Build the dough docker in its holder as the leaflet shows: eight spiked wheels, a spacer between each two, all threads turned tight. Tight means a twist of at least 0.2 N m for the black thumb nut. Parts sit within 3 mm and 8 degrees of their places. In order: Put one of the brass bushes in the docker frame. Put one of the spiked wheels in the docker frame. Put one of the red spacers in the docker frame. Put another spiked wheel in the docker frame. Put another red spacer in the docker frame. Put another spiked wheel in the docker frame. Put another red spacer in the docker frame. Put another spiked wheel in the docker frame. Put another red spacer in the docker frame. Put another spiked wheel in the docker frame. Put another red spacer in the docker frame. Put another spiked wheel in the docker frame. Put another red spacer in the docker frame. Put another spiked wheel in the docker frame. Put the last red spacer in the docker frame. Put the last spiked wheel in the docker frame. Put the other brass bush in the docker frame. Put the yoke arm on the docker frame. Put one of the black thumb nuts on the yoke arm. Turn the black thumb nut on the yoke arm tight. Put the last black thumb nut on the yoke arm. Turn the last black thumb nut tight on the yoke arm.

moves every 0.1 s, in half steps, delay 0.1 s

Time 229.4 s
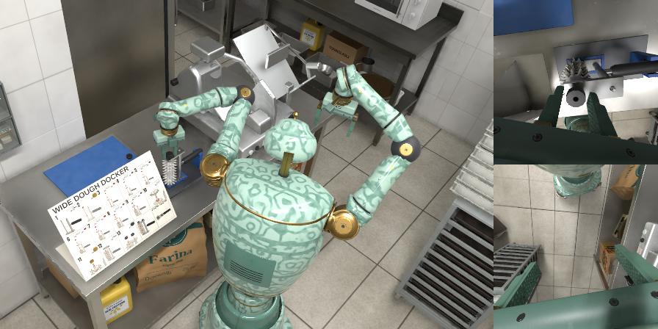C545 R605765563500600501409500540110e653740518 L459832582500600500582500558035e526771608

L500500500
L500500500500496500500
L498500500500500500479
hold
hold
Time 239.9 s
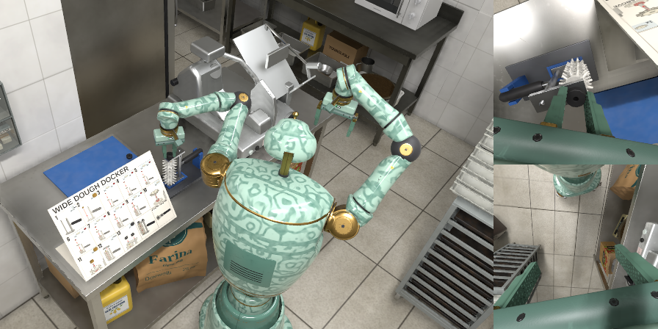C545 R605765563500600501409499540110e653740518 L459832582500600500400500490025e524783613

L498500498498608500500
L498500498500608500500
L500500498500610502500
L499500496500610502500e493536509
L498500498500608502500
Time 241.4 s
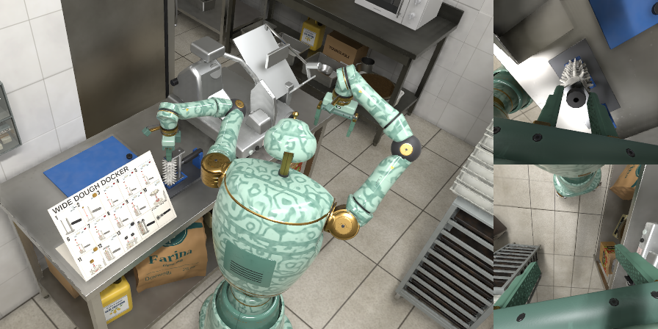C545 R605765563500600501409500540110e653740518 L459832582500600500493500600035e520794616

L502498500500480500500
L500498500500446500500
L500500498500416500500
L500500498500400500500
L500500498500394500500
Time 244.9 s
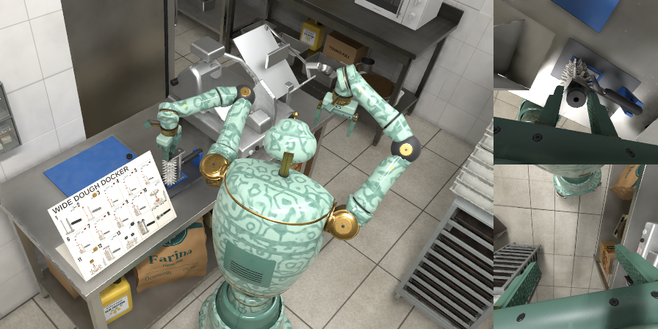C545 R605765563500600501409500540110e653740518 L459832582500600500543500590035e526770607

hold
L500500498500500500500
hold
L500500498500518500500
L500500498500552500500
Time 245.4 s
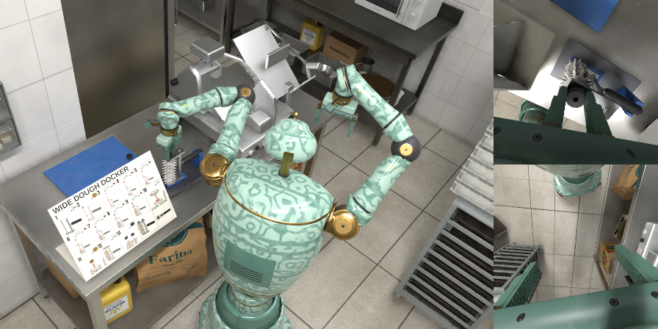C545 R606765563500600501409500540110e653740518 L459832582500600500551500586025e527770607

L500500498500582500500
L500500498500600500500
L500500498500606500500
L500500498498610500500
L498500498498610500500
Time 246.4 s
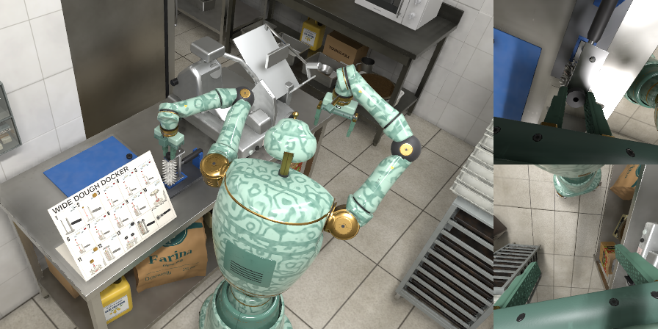C545 R605765563500600501409500540110e653740518 L459832582500600500572500430025e526774609

L500500498498610500500
L500500498498610498500
L500500498498610498500e496516511
L500500498498610500500
L500500498498608500500
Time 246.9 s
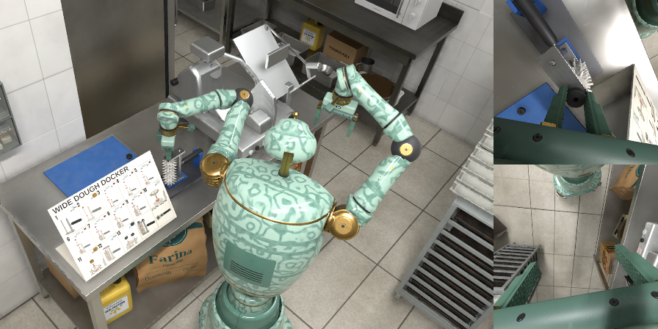C545 R605765563500600501409500540110e653740518 L459832582500600500471500404025e525777611

L500500498498608500500
L500500498498610500500
L500500498498610500500
L500500498498610500500
L500500498498610502500e499528508
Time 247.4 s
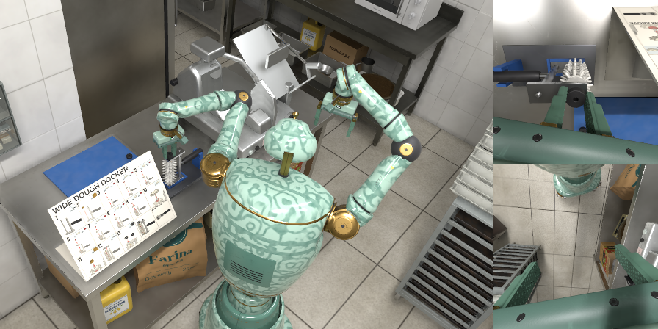C545 R606765563500600501409500540110e653740518 L459832582501600500404501471025e524781612

L500500498500608502500
L500500498500608500500
L498500498498610500500
L500500498498610502500
L500500498500610502500
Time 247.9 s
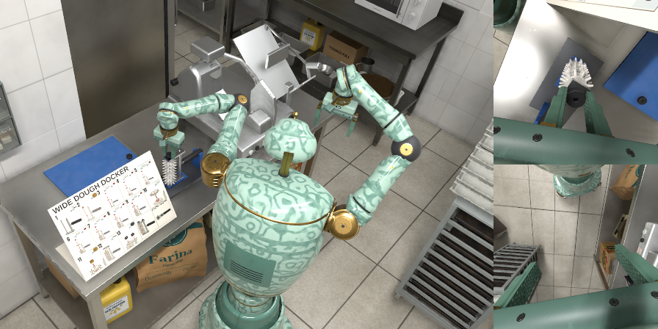C545 R606765563500600501409500540110e653740518 L459832582500600500417500556025e523787614

L500500498500610500500
L498500498500604500500
L498500498500596500500
L500500498500570502500e493526505
L500500498500536502500
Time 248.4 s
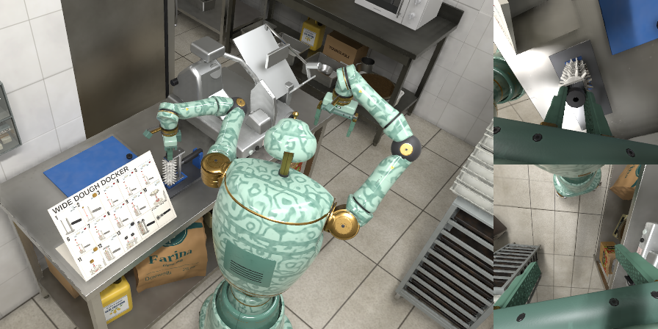C545 R606765563500600501409499540110e653740518 L459832582500600500488500599025e521793615

hold
hold
L498500498500498500510
hold
hold
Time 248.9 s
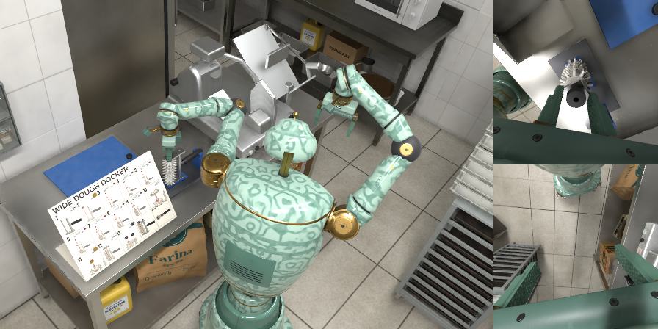C545 R605765563500600501409500540110e653740518 L459833582500600500492500600035e521794616

L500498500
L500498500500494500500
L500498500500466500500
L500500498500432500500
L500500498500408500500
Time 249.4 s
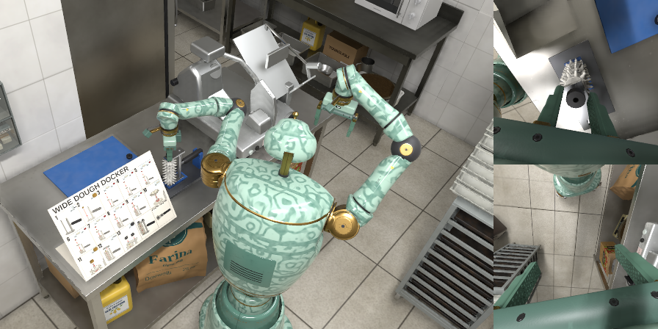C545 R605765563500600501409500540110e653740518 L459832582500600500469500595035e522792615

L502500498500396500500
L500498500500392500500
L500498500500390500500
L500498500502390500500
L500500498502390500500
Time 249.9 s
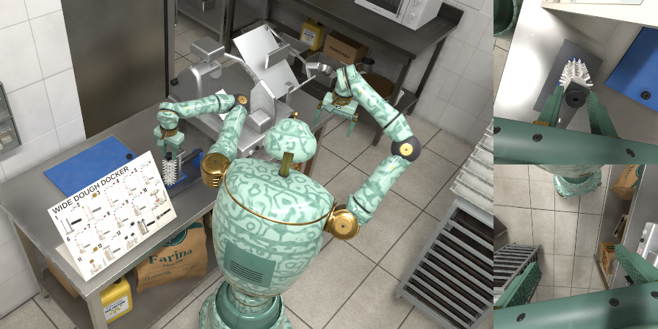C545 R605765563500600501409500540110e653740518 L459832582500600500402500518035e524785613

L500500498500392500500
L500500498500392500500
L500498500500392500500
L500498500500390500500
L500500500500390500500
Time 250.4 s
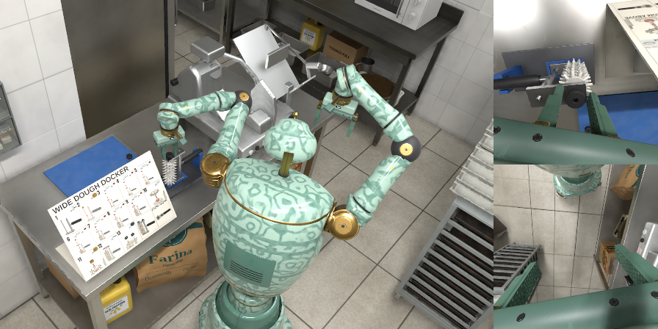C545 R605765563500600501409500540110e653740518 L459832582500600499430500428035e525780611

L500500498502390500500
L500498498502392500500e499490496
L500498498500392500500
L500500500500390500500
L500500500500390500500
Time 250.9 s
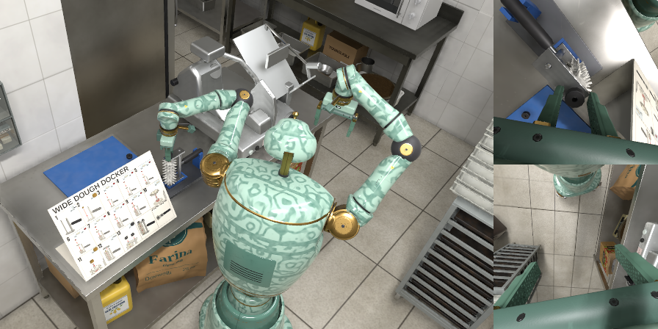C545 R605765563500600501409500540110e653740518 L459832582500600500511500401035e526776610

L500500500502392500500
L500498498502392500500
L500498498500390500500
L500498500500390500500
L500500500500390500500
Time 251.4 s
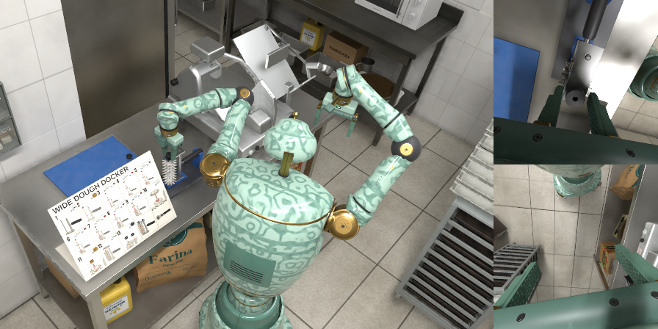C545 R605765563500600501409500540110e653740518 L459832582500600500593500464035e526773609

L500500500500392500500
L498500498500392502500
L500498498500390502500
L500498498500390500500
L500500500502392500500
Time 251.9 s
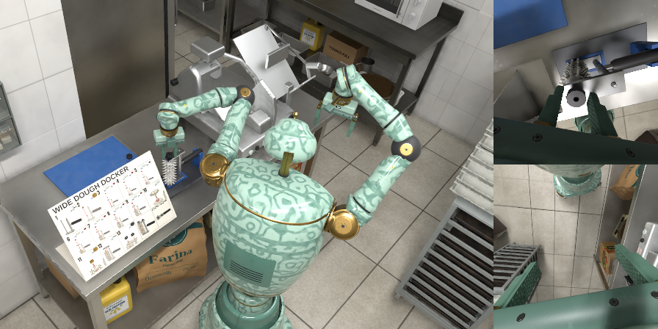C545 R606765563500600501409500540110e653740518 L459832582500600500587500549035e526771608

L500500500502400500500
L500500500500414500500
L500498500500448500500
L500500500500480500500
L500500498
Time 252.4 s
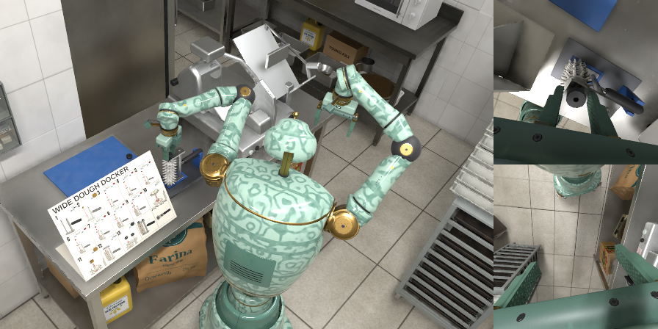C545 R605765563500600501409500540110e653740518 L459832582500600500543500590035e526770607

L500500498500500500478
hold
hold
hold
L500498498500506500500
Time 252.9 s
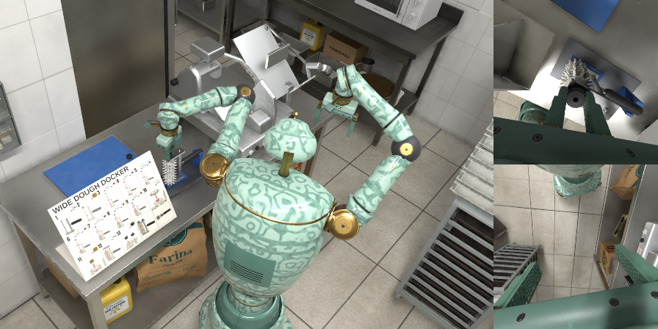C545 R606765563500600501409500540110e653740518 L459833582500600500543500590024e526770607

L500498498500536500500
L500498498500568500500
L500498498500592500500
L500498498500604500500
L500498498500608500500e501514508
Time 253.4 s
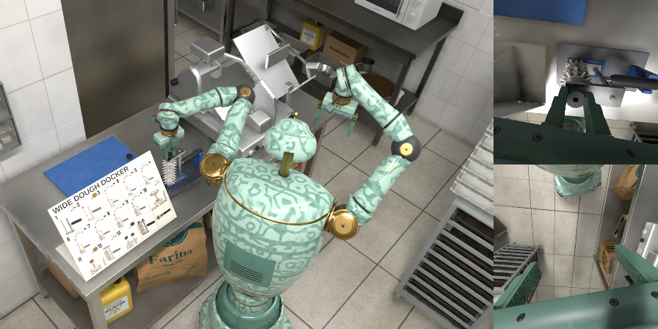C545 R605765563500600501409500540110e653740518 L459833582500600500587500549024e526771607

L500498498500608500500
L500498498498608500500
L500498498498610500500
L500498498500610500500
L500498498500610500500
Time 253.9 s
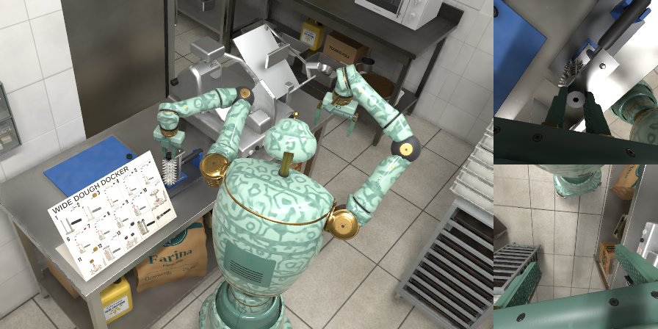C545 R605765563500600501409500540110e653740518 L459833582500600500584500446024e526773609

L500498498498610500500
L500498498498608500500
L500498498498608500500
L500498498500610500500
L500498498500610500500
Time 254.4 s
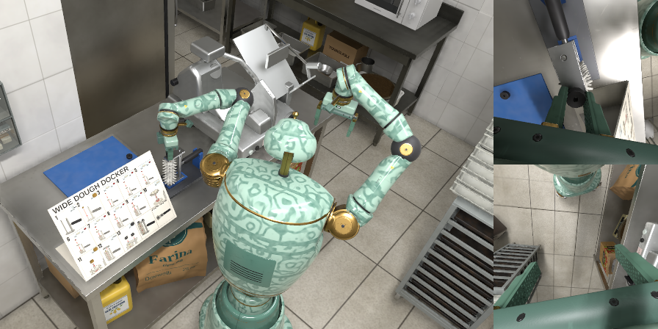C545 R605765563500600501409500540110e653740518 L459833582500600500511500401024e526776610

L500498498498608500500
L500498498498608500500
L500498498500610500500e499518508
L500498498500610500500
L500498498498610500500
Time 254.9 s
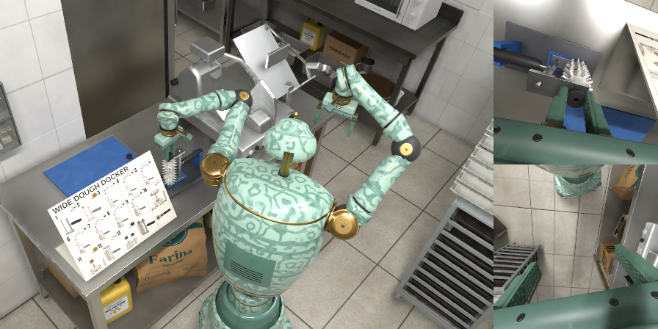C545 R605765563500600501409500540110e653740518 L459833582500600500418500443024e525780612

L500498498498610500500
L500498498500608500500
L500498498500608500500
L500498498500610502500
L500498498500610502500e495530509
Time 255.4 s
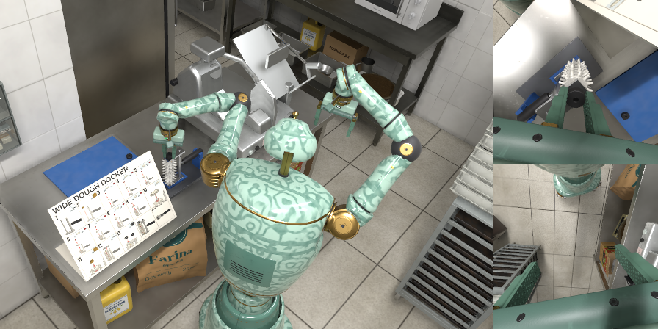C545 R605765563500600501409500540110e654740518 L459833582501600500404500528024e524784613

L500498498498610502500
L498498498498610500500
L498498498498604500500
L500498498500578500500
L500498498500550502500
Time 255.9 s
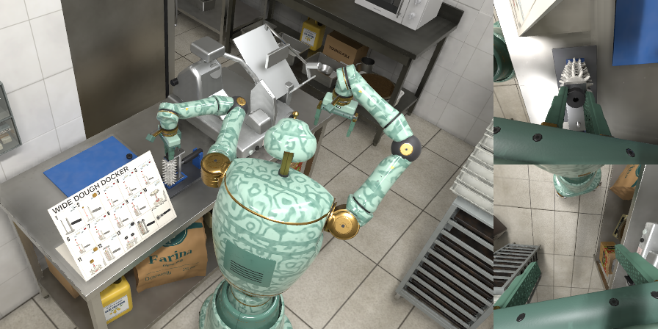C545 R605765563500600501409500540110e654740518 L459833582501600500461500592024e522791615

L500498498500484500500
hold
hold
hold
hold
L500498498500514500500
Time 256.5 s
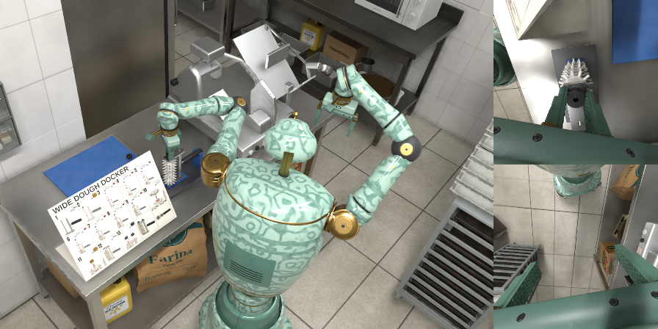C545 R606765563500600501409500540110e654740518 L459833582500600500455500589024e522790615

L500498498500528500500
L500498498500524500500
hold
hold
L500498498500502500513
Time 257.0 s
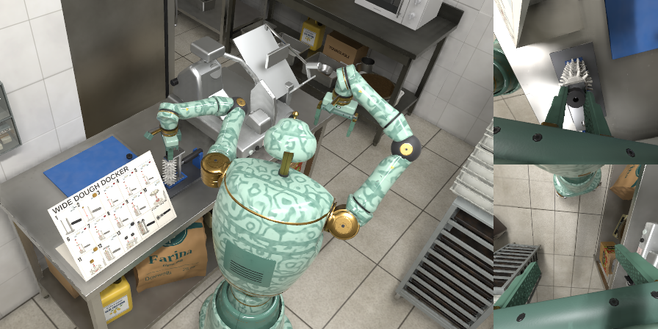C545 R605765563500600501409500540110e654740518 L459833582500600500467500594024e522791615

hold
hold
L500500500
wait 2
L500498498
L500486498
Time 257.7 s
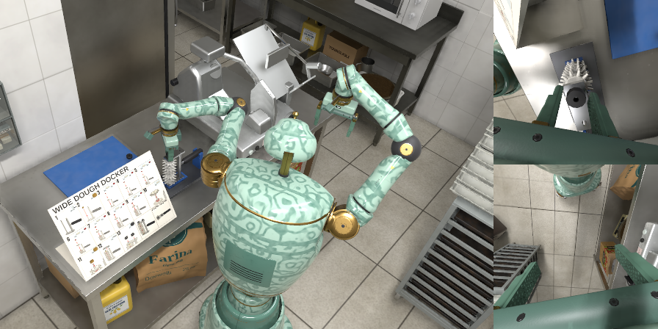C545 R605765563500600501409500540110e654740518 L459833582500600500467500595037e522791615

L498474500
L496458503
L491452505500498498500
L473464520500490500500
L453484535500480500500
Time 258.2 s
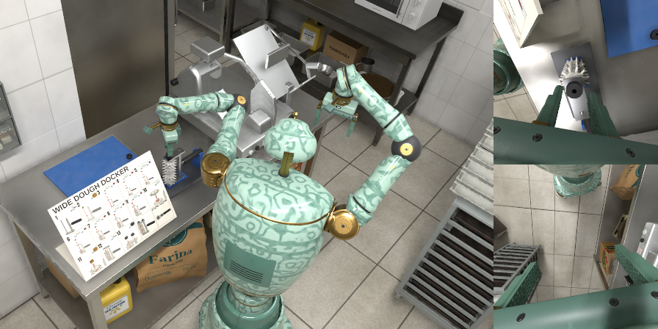C545 R606765563500600501409499540110e654740518 L457824583501600500466500594037e520784614

L435500552500472500500
L424512560500468500500
L424530560500468500500
L430546557502468502500
L435564552502470502500
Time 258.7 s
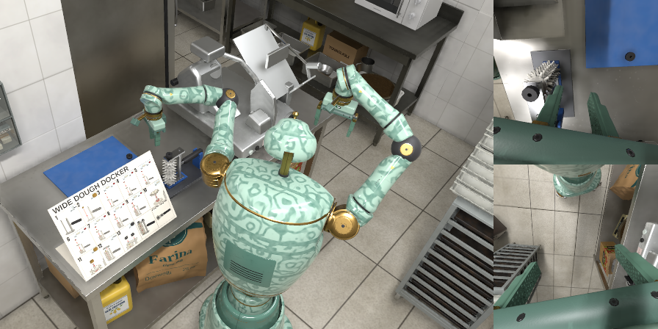C545 R605765563500600501409499540110e654740518 L438829598501600499441501581037e507782615

L438574548500472502500
L440578545500474502500
L442580545502474502500
L442580545502474502500
L444580545502474502500
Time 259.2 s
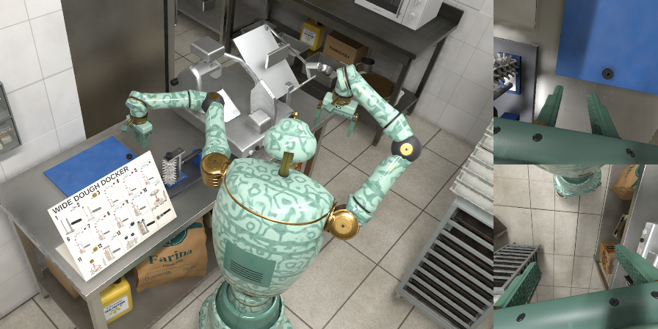C545 R605765563500600501409499540110e654740518 L423849610501600499423501564037e494791616

L446574542500474502500
L451566538500476502500
L464550528502484502500
L478532515502490502500
L489514508
